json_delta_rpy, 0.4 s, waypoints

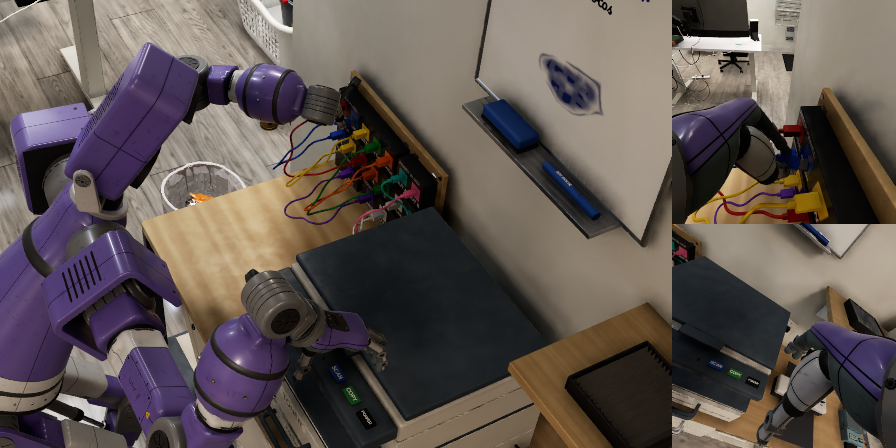R 340 -481 459, 0 0 -100, 100 0 0, 96, tips 15 -12 123, 21 106 124, 4 106 125, -13 107 122. L 675 272 248, 59 8 -81, 24 -97 9, 1, tips 6 -35 123, 17 -57 126, 7 -45 62, -10 -44 56. Base. Camera -61 -1308 1675, 30 64 -71, 92 -38 4

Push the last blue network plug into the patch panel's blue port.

{"right": {"position": {"x": 0.2, "y": -0.1, "z": -0.1}}, "left": {"position": {"x": -6.7, "y": -0.6, "z": -0.8}, "grip": 0.00, "thumb": {"thumb_x": 11.4, "thumb_y": -15.2, "thumb_z": -4.0}, "index": {"index_x": 1.6, "index_y": 15.7, "index_z": -6.1}, "middle": {"middle_x": -0.1, "middle_y": 0.5, "middle_z": 0.4}, "ring": {"ring_x": 0.0, "ring_y": 0.5, "ring_z": -0.4}}, "base": {"forward": 0.1, "left": 0.0, "turn_left": 0.0}}
